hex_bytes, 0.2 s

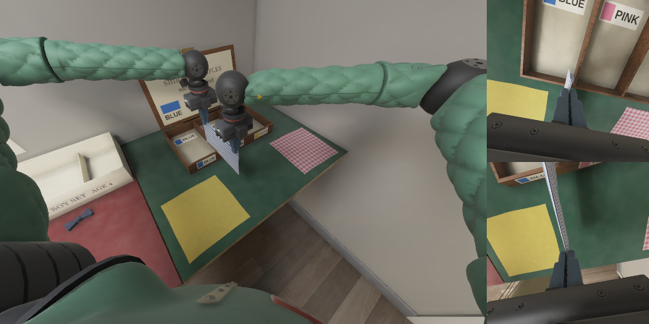R -26 413 431, 1 100 -1, 78 0 62, 2. L -155 414 597, 0 100 0, 79 0 62, 2. Base. Head 13 48. Camera 1438, 0 75 67, 100 0 0

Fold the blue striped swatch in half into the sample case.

A3B80C7E080B80881DFD6A348157EA800800800FFF800800800800800
